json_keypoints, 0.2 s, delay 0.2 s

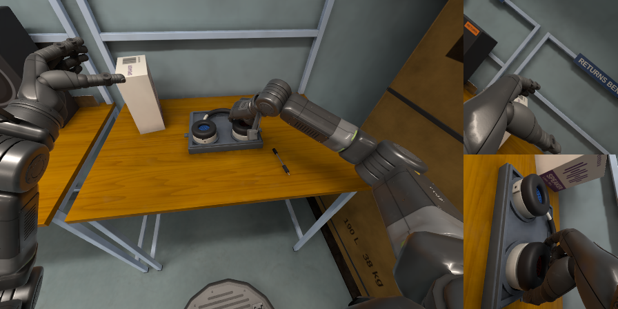R 613 -186 78, 37 -31 -88, 64 77 0, 59, tips 14 -4 124, 16 98 125, 7 44 69, -10 41 61, -21 40 55. L 514 150 356, 66 -75 -1, -72 -62 -31, 96, tips 15 12 123, 21 -106 124, 4 -106 125, -13 -107 122, -28 -104 102. Base. Camera 106 -18 489, 66 -16 -74, -22 -98 2
{"right": {"points": [568.0, -149.2, 182.7, 587.3, -216.7, 77.6, 638.2, -155.9, 77.8], "thumb": [14.3, -3.5, 124.0], "index": [15.8, 97.7, 124.8], "middle": [6.6, 43.8, 68.6], "ring": [-9.7, 41.2, 60.8], "little": [-21.3, 40.2, 55.4]}, "left": {"points": [435.3, 240.7, 356.7, 472.6, 114.1, 337.9, 555.9, 186.6, 373.4], "thumb": [15.0, 12.0, 123.1], "index": [21.1, -105.6, 124.2], "middle": [4.0, -106.2, 125.3], "ring": [-12.6, -106.9, 121.5], "little": [-28.2, -104.4, 102.2]}, "base": [0.0, 0.0, 0.000]}

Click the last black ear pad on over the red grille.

{"right": {"points": [568.8, -148.7, 211.8, 583.8, -220.0, 106.6, 641.8, -153.1, 106.8], "thumb": [14.3, -9.9, 123.9], "index": [15.8, 103.3, 124.7], "middle": [6.6, 43.8, 72.6], "ring": [-9.7, 41.2, 62.8], "little": [-21.3, 40.2, 57.4]}, "base": [0.0, -0.1, 0.000]}
